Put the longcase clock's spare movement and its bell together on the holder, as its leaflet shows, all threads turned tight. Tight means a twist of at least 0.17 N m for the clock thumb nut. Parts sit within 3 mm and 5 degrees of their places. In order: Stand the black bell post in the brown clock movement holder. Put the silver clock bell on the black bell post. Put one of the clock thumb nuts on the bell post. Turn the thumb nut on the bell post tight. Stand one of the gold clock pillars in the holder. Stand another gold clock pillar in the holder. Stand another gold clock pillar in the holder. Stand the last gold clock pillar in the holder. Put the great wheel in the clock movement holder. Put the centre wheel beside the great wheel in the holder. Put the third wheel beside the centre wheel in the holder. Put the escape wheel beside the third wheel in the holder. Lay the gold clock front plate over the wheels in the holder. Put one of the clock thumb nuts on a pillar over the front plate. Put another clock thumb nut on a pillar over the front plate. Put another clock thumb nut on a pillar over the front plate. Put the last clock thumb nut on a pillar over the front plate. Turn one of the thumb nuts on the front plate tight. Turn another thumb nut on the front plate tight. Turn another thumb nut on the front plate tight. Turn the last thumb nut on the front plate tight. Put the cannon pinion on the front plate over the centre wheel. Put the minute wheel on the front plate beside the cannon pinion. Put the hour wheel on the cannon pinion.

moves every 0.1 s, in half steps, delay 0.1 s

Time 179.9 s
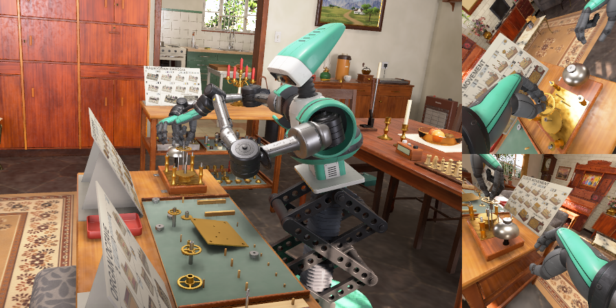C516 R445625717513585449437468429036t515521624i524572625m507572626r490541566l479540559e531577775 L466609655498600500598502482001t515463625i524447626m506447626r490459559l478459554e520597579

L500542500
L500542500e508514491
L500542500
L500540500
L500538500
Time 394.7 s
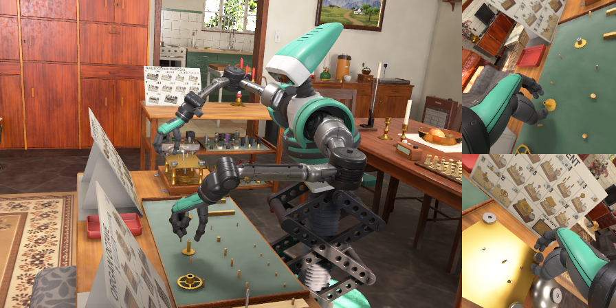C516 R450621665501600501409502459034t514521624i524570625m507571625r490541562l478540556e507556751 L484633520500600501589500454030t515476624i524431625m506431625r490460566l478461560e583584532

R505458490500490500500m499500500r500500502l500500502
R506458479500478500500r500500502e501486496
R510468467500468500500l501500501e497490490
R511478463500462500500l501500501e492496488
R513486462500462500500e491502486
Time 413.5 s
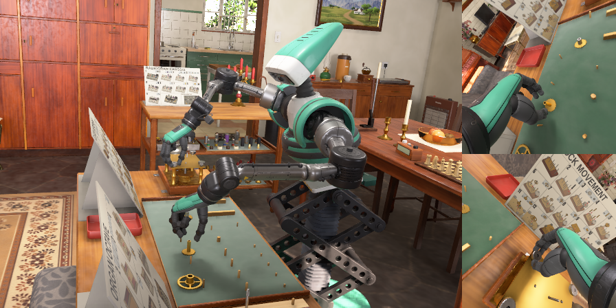C516 R460621633502600500405502470016t515530624i524562625m506562625r490541557l478542551e498556724 L484633520501600501589500454030t515476624i524431625m506431625r490460566l478461560e583583532

R500500500503612501500e498490404
R500498500503612501500
R502498499503612501500e507508394
R502498499502612499500
R502498499502612499500e509560405
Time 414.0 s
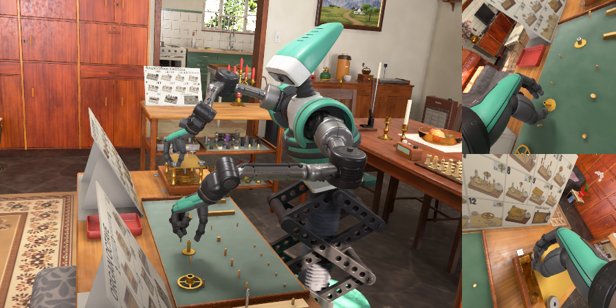C516 R460621634501600500423501563017t515530624i524561625m506561625r490542556l478542551e499557699 L484633520500600501589500454030t515476624i524431625m506431625r490460566l478461560e583583532

R502500499502612499500
R503502501504610499500e533528401
R503500501504594499500e543496406
R502498499502574499500t503517495r500501499e546492422
R502498499500544500500
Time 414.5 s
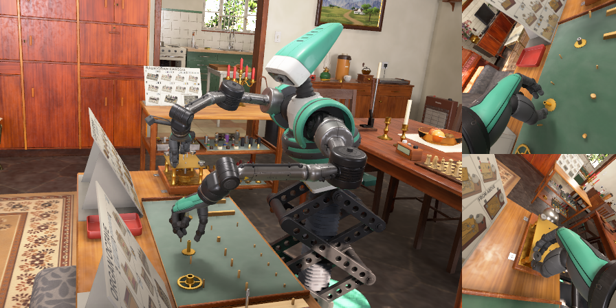C516 R460621634502600501493499600017t515529624i524561625m506561625r490542556l478542551e504564680 L484633520500600501589500454030t515476624i524431625m506431625r490460566l478461560e583583532

R502498499499518503500
Rt502515496i499493498m500493497
R500498500500500500500t502512497i499494498m500495497
hold
hold
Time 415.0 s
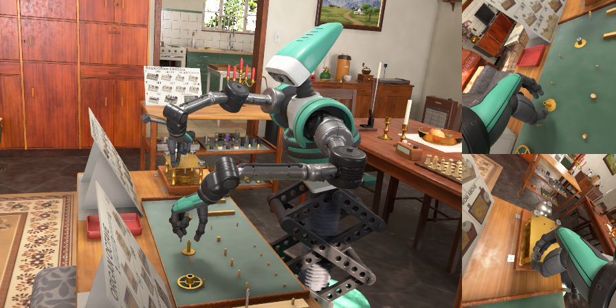C516 R460621634501600501507499600017t516529624i524562625m506561625r490543556l478542551e508564674 L484633520500600501589500454030t515476624i524431625m506431625r490460566l478461560e583583532

Rt501510498i499495499m500495498
Rt500504499i500498499m500498499
R500498500500498500500t500499500i500501500m500501500
R500498500500494500500t500499500m500501500
R501498502500476500500t500498500i500502500m500501500
R501498502500452500500t500498500i500502500m500502500e477476545
R501500502499424498500t500496500i500505500m500505500r500500501e465486573
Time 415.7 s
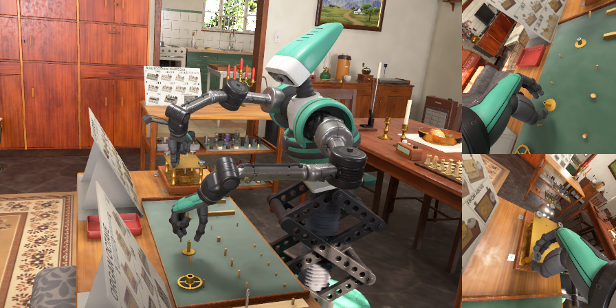C516 R460621634501600501489499599022t516527624i524564625m507564625r490543556l478542551e506561679 L484633520500600501589500454030t515476624i524431625m506431625r490460566l478461560e583583532

R502500499499402498500m500505500r500499502l500499501e457508594
R500498500498392501500t500499500m500504500r500498506l501498505
R500498500498390501500r500499504l500499504
R502498499500390500500r500497504l500499503
R504500499500390500500r500498504l501498503e487500601
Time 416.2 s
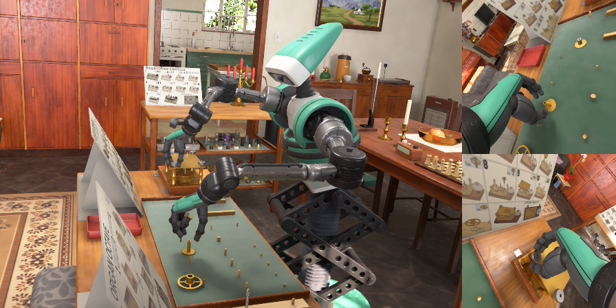C516 R460621634501600501419501558029t515524624i524569625m507569625r490541561l478540555e498560698 L484633520500600501589500454030t515476624i524431625m506431625r490460566l478461560e583583532

R503500501497390499500
R501502502497390499500l501499502
R501500502499392498500r500501502e506510595
R502500499499392498500l500501501
R500500500497396499500e509520566
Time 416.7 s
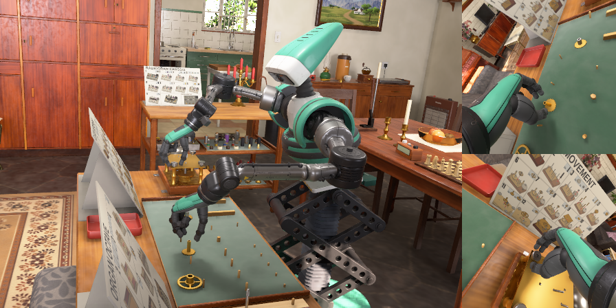C516 R460620634501600502407502464029t516525624i524569625m507569625r490540565l479538558e497561723 L484633520500600501589500454030t515476624i524431625m506431625r490460566l478461560e583583532

R501502502497402499500l500501501
R498500501497406499500
R498500501497408497500l500500501
R498500501497408497500
R500502500499404496500
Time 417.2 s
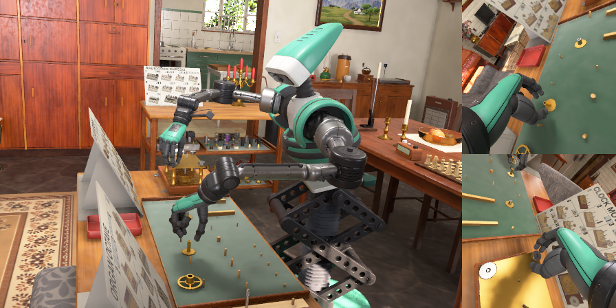C516 R460620634501600501467502405029t516525624i524569625m507569625r490540566l479539559e498569734 L484633520500600501589500454030t515476624i524431625m506431625r490460566l478461560e583583532

R501502497499400498500
R501502497499394498500
R501500497499392498500
R502500499499390498500
R502500499499394498500
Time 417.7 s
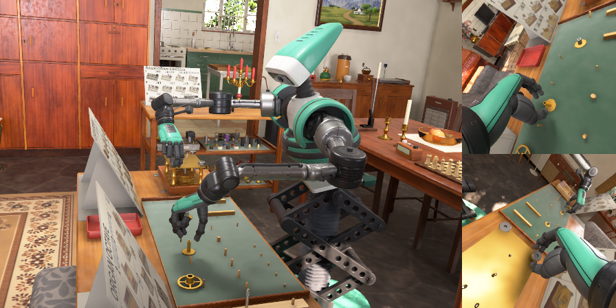C516 R460621634501600501556500417029t516525624i524569625m507569625r490540566l479539560e495579718 L484633520501600501589500454030t515476624i524431625m506431625r490460566l478461560e583583532

R502500499500410500500e520468363
R502498499500432500500
R500496500503464501500
R503500501
R501500502503498501500
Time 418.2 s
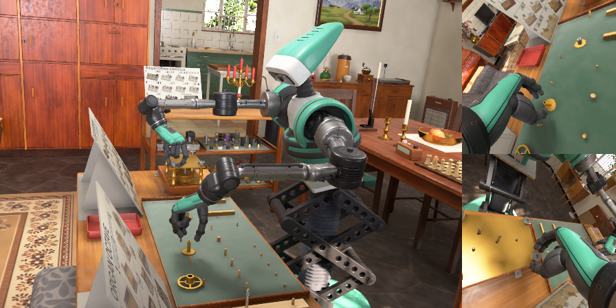C516 R460620633502600500593498463029t516525624i524569625m507569625r490540566l479539560e500574687 L484633520500600501589500454030t515476624i524431625m506431625r490460566l478461560e583583532

hold
R500498500
hold
hold
Rt499503500i500497500m500497500
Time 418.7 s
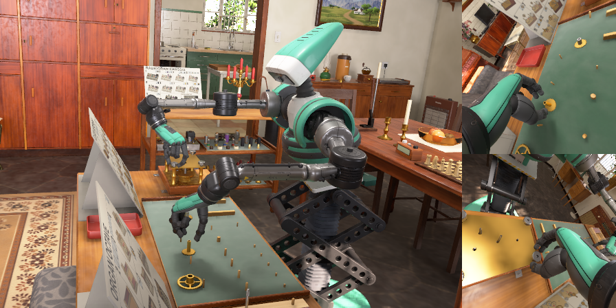C516 R460620633501600500593499463029t516525624i524569625m507569625r490540566l479539560e501574687 L484633520500600501589500454030t515476624i524431625m506431625r490460566l478461560e583583532

Rt499505500i500495500m500495500
R500500500500502500500t500505500i500495500m500495500
Rt500505500i500495500m500495500
Rt500499500i500495500m500495500
R502500499500504500500t500502500i499499500m500499500
R500500500500524500500t501509498i499497499m500498499r500500499l500500499
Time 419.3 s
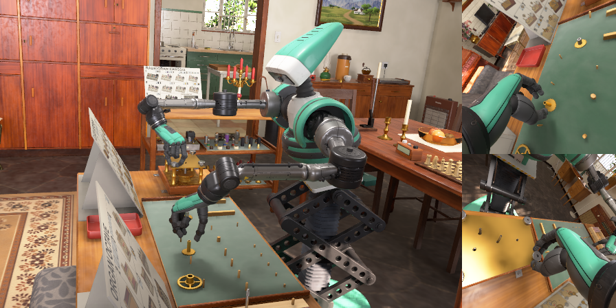C516 R460620633501600501593499462020t515527625i524562626m507563626r490540566l479539560e500574688 L484633520500600501589500454030t515476624i524431625m506431625r490460566l478461560e583583532

R499502503500548500500t501517495i499495498m499495497r500500497l501500497e472506595
R499500503500574500500t502519494i499493497m499493497
R501500502500594500500i498492497r500500497l501501497
R502500499500606500500i498490497m500492497r500500497l501500497e498500635
R502500499498610501500l500500498
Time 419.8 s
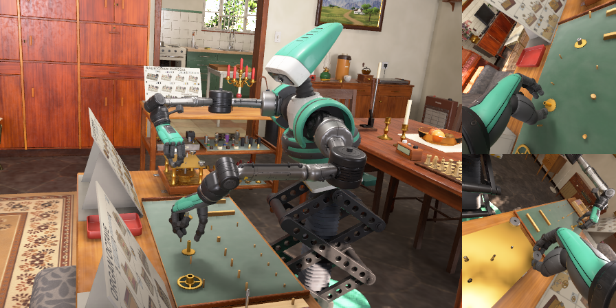C516 R460621634501600502564501423017t514531624i524563625m506562625r490540563l479539556e495576711 L484633520500600501589500454030t515476624i524431625m506431625r490460566l478461560e583583532

R502498499498608501500r500500497l500500498
R501498502498602501500e515456573
R500500500498596501500t504517495i498492497r499501497l500501498
R500500500501592502500
R502500499501590502500
